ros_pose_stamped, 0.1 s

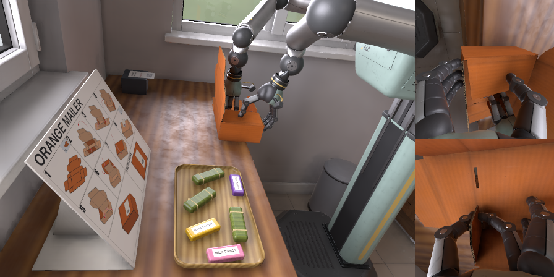R 542 -202 823, 2 -10 -99, -6 99 -10, 0, tips 0 -21 143, 23 80 144, 0 -7 140, -23 80 144. L 465 -25 880, 35 -3 -94, 94 5 35, 82, tips 0 50 145, 23 -49 146, 0 -49 147, -23 -49 147. Base. Camera 701 893 1336, -7 -85 -52, -99 1 12
right_pose: {position: {x: 0.5418, y: -0.2023, z: 0.8231}, orientation: {x: -0.030, y: 0.998, z: -0.052, w: 0.007}}
right_gripper: {position: 0.0000}
right_thumb: {thumb_x: 0.0000, thumb_y: -0.0210, thumb_z: 0.1431}
right_index: {index_x: 0.0230, index_y: 0.0804, index_z: 0.1436}
right_middle: {middle_x: 0.0000, middle_y: -0.0071, middle_z: 0.1401}
right_ring: {ring_x: -0.0230, ring_y: 0.0797, ring_z: 0.1440}
left_pose: {position: {x: 0.4649, y: -0.0245, z: 0.8801}, orientation: {x: 0.679, y: 0.712, z: 0.111, w: 0.140}}
left_gripper: {position: 0.0817}
left_thumb: {thumb_x: 0.0000, thumb_y: 0.0500, thumb_z: 0.1449}
left_index: {index_x: 0.0230, index_y: -0.0493, index_z: 0.1463}
left_middle: {middle_x: 0.0000, middle_y: -0.0494, middle_z: 0.1465}
left_ring: {ring_x: -0.0230, ring_y: -0.0490, ring_z: 0.1467}
base: {forward: 0.0000, left: 0.0000, turn_left: 0.000}

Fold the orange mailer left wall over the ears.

right_pose: {position: {x: 0.5399, y: -0.2040, z: 0.8149}, orientation: {x: -0.036, y: 0.997, z: -0.064, w: 0.003}}
right_thumb: {thumb_x: 0.0000, thumb_y: 0.0002, thumb_z: 0.1339}
right_index: {index_x: 0.0230, index_y: 0.0784, index_z: 0.1447}
right_middle: {middle_x: 0.0000, middle_y: -0.0305, middle_z: 0.1216}
right_ring: {ring_x: -0.0230, ring_y: 0.0784, ring_z: 0.1447}
left_pose: {position: {x: 0.4522, y: -0.0275, z: 0.8765}, orientation: {x: 0.734, y: 0.667, z: 0.075, w: 0.108}}
left_gripper: {position: 0.0806}
left_thumb: {thumb_x: 0.0000, thumb_y: 0.0502, thumb_z: 0.1450}
left_index: {index_x: 0.0230, index_y: -0.0470, index_z: 0.1464}
left_middle: {middle_x: 0.0000, middle_y: -0.0478, middle_z: 0.1467}
left_ring: {ring_x: -0.0230, ring_y: -0.0456, ring_z: 0.1468}
base: {forward: 0.0001, left: -0.0001, turn_left: 0.000}
